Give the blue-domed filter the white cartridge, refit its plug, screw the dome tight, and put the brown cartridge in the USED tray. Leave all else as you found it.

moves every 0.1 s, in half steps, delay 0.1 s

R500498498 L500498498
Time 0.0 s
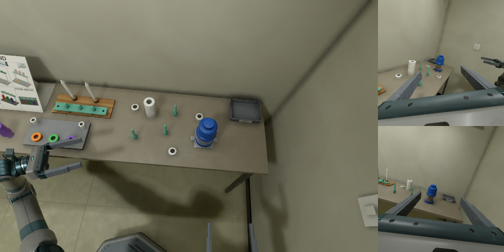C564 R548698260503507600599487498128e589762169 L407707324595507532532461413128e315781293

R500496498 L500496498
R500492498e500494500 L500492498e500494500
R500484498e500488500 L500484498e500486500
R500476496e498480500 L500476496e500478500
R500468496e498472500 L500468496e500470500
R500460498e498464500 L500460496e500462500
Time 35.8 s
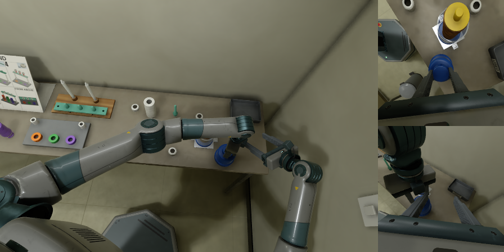C564 R585712344465564568589500545083e584697221 L561742340500600500541500591049e477671327

hold
hold
hold
L496496498500500500500
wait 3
L494498499500500500535
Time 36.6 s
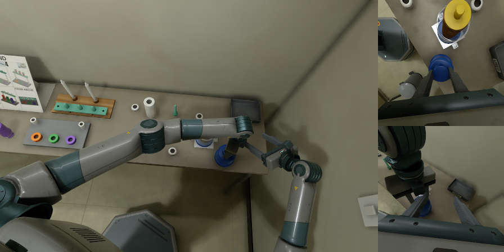C564 R585712344465564568589500546083e584697221 L562743340501600500541500591049e476672327

hold
hold
L496500498
hold
L496482498504506500500
L494458501506514499500
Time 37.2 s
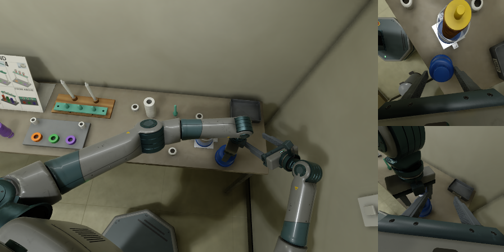C564 R585712344465564568589500545083e584697221 L562743340501600500541500591084e476672327

L494424503510528495500
L491398507513538491500
L475384512517550488500
L456382522521556488500
L429404534523560490500
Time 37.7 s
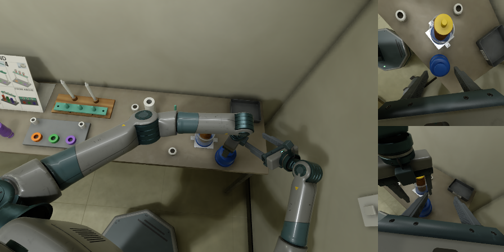C564 R585712344465564568589500546083e584697221 L561728341507600507559490580084e471668336

L406430544525560492500
L388460552526556494500
L378480555524550496500
L374492555524546498500
L374496555524546500500
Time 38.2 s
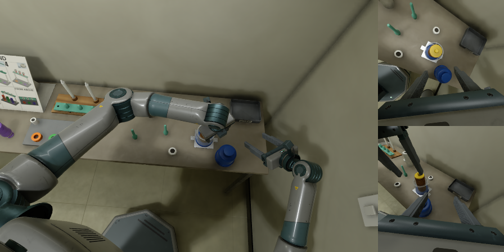C564 R585712344465564568589500546083e584697221 L542713351519596521585473545084e447665355

L374498555524544500500
L376498555524542500500
L376500555524540502500
L376502555524540502500
R480502502500506500500 L376506555526540504500
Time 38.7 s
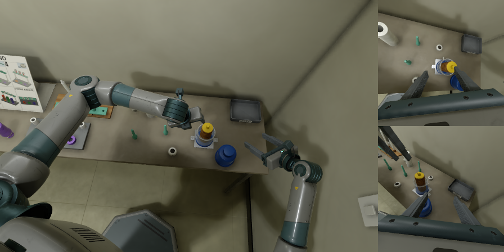C564 R585712344465564568589500546083e584697221 L515713363529591531594467510084e415665366

R458506504500512500500 L376508555526540504500
R426514508500518498500 L376510553528538504500e345484498
R405518510500524498500 L376514553531538505500e344482488
R387524512500528500500 L378518553533540505500e345484475
R379524513500532500500 L380524553533540507500e348488465
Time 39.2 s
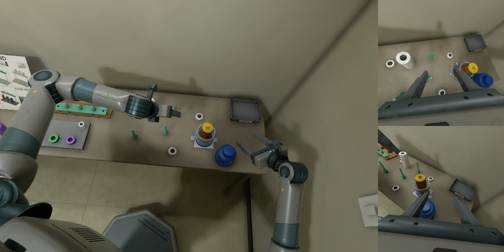C564 R575714346472564571593500537083e581702219 L489715375537584539592471475084e381662367

R377524515500532500500 L382528552535540509500e354488457
R379524515500532500500 L386530550537538509500e361486450
R391522512502528502500 L396532545535536509500e377484449
R404518508502526502500 L411532540533532507500e399484453
R424514505502522500500 L428528530527526508500e426490460
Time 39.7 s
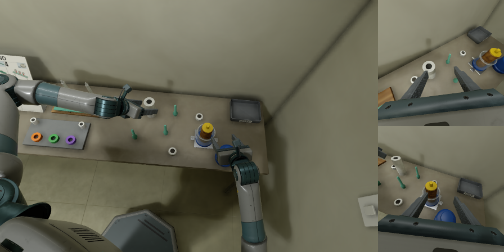C564 R549720349489565576599500514083e567715223 L464721387545575548581487443084e349659358

R442512503500516500500 L448522523523520506500e449492470
R462508501500510500500 L467514513514512505500e470498481
R482504500
hold
hold
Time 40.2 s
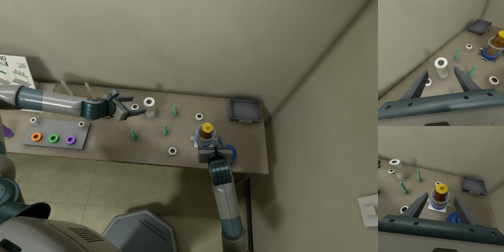C564 R537723350498564577600500503083e556722227 L453726392549569552573500431084e338657351

hold
hold
hold
R502498496 L504496496
hold
hold
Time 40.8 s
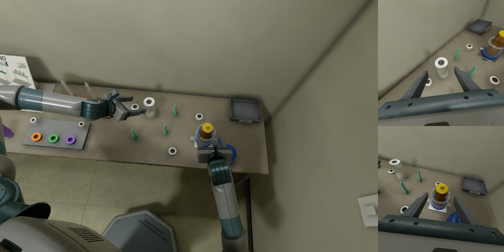C564 R537723350498564577600500503083e556722227 L453726392549570552573500432084e338657351

hold
hold
R499514516 L515514511
R501530536 L528530524
R501544552 L541546535
R503548556 L544550538
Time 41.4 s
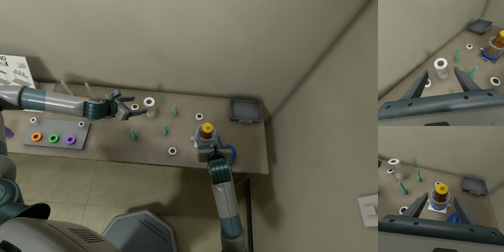C564 R537725352498564577600500503083e555722228 L455728393549570552573500431084e340659353

R501546554 L541550537
R500542548500500500500 L537546533500500500500
R500536540 L530538525e542520516
R499528532 L524530522
R500516520 L515518513
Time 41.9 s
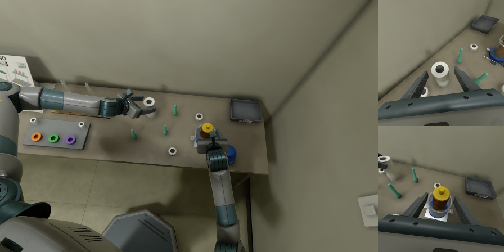C564 R537735365498565576600500503083e551723235 L464739402549570552573500431084e350666356

hold
hold
hold
hold
hold
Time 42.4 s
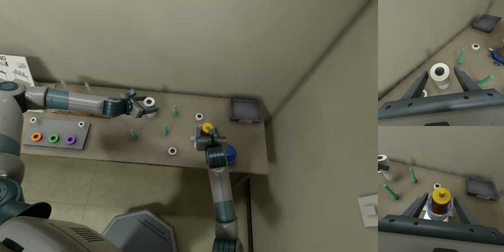C564 R537737367498564576600500503083e550723237 L466742404549570552573500431084e353667357

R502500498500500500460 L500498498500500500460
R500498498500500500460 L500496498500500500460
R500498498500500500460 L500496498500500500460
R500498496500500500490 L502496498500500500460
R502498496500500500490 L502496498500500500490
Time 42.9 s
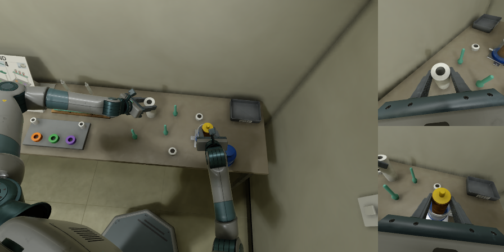C564 R537738368498565576600500503054e550723237 L465742404549570552573500431055e352667357

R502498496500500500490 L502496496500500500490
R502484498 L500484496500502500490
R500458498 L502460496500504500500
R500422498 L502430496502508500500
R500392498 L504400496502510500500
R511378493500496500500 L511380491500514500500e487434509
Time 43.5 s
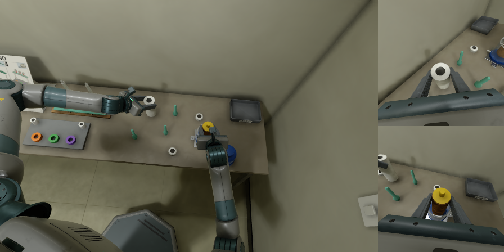C564 R537732367498565576600500503055e551722239 L466737404550570551571500430055e351664357

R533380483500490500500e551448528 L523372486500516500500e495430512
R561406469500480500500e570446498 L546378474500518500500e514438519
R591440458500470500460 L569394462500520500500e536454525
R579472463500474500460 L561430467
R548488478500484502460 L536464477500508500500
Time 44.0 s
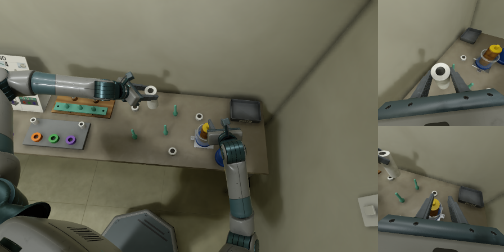C564 R545710364491565576599500513043e563711241 L472712401556570545563500422055e351651360

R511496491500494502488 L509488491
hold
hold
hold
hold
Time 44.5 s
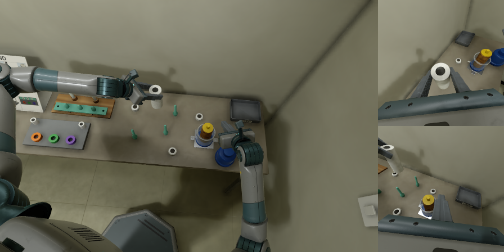C564 R551709361485565575598500520000e568709238 L476707398558570543560500420055e353649362

R500500496500500500540
R485512493500506500540
R467528491500510500540
R447548487502518500540
R437558487502520500528
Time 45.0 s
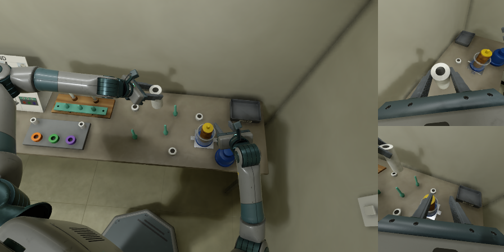C564 R549711361487565575599500517055e566710237 L477708398557570543560500420055e353650362

R441564491502520500500
R452564502500518500500
R471562513
R482560522
R492556527
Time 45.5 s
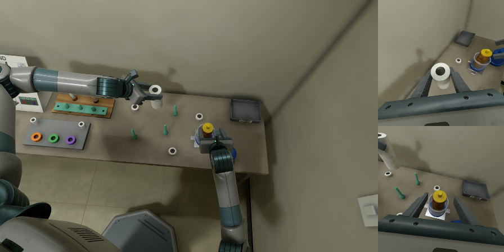C564 R538725361497565576600500504083e554721235 L476708398558570543560500420055e353650362

R496554528
R500546524
R500536520
R499520512
hold
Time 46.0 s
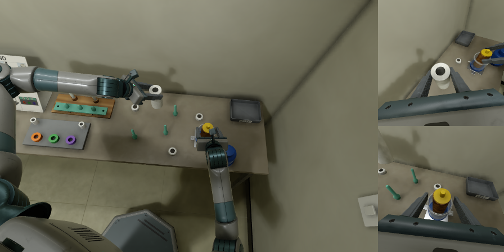C564 R537736367497565576600500503083e550723237 L476708398558570543560500420055e354650362

hold
hold
R502498496502500500460
R502498496502500500460
R500498496500500500460
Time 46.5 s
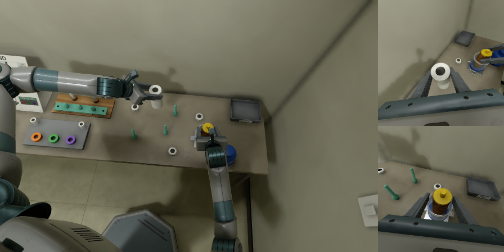C564 R537738368497564577600500503059e549724237 L476708398558570543560500420055e354650362

R500498498500500500490
R500494498500500500490 L504496496
R500476498500500500490 L521498486500504500500
R502452498 L544498474500506500500
R502422496 L571500460500510500500
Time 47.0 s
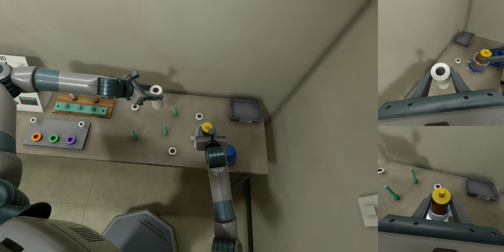C564 R537736368498564576600500503054e549724237 L478708397558570542559500419055e354650362

R504400496 L592500452502512500500e579512527
R509386493 L606500445502514500500e593512528
R523388488500496500500 L611500442502516500500e601514525
R548410476500486500500 L611500438500516500500e604516521
R573438463500474500500 L613500438500514500500e608514519
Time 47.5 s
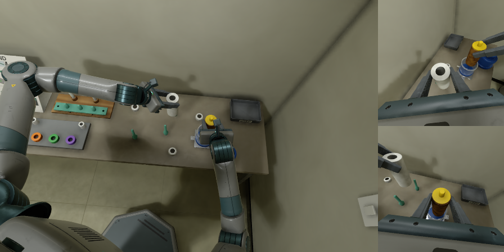C564 R539715367497565576600500504054e555717244 L499708387562570537551500414055e370652367

R594464454502466500500 L613500438500514500500e610510514
R604478449502464500500e581456441 L613500438500514500500e611510510
R606484449502464500500 L611498440500516500500e609508505
R600488451500466500500 L607498442500514500500e602506501
R590488456500470500500 L596498449500512498500e598508495
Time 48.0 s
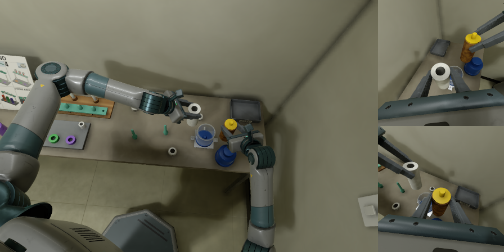C564 R559709357478564573596500529054e572707234 L523709374565570529541500409055e393655370

R579490461500474500500 L582500455502510498500e586508492
R561492467500480500500 L563504464502510498500
R546492474500486500500 L544506472502508500500
R527494486500492500500 L523504484500506500500
hold
